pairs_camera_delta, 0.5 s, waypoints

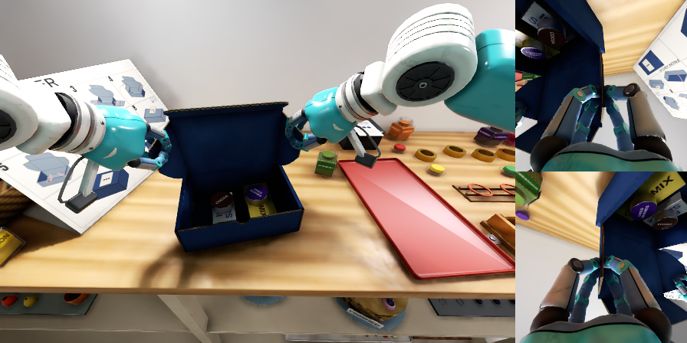R 77 -70 377, -43 20 88, -89 -27 -37, 3, tips 0 -8 123, 8 0 124, 0 8 122, -8 0 123. L -175 -37 338, 17 9 98, -86 51 10, 4, tips 0 11 121, 6 0 122, 0 -6 123, -9 0 123. Base. Head -8 39. Camera 360, 0 -78 -63

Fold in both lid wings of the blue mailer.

R: position x=-22 y=+20 z=-6 rotation rx=+6.6 ry=+10.9 rz=+14.9 grip=-3 thumb thumb_x=+0 thumb_y=+9 thumb_z=-5 index index_x=-16 index_y=-1 index_z=-9 middle middle_x=+1 middle_y=-10 middle_z=-5 ring ring_x=+15 ring_y=-1 ring_z=-9 | L: position x=+20 y=+17 z=+5 rotation rx=+9.4 ry=-12.1 rz=-13.3 grip=-4 thumb thumb_x=+0 thumb_y=-3 thumb_z=-2 index index_x=-12 index_y=+0 index_z=-7 middle middle_x=+0 middle_y=+14 middle_z=-8 ring ring_x=+16 ring_y=-2 ring_z=-9 | base forward=+0 left=+0 turn_left=+0.0
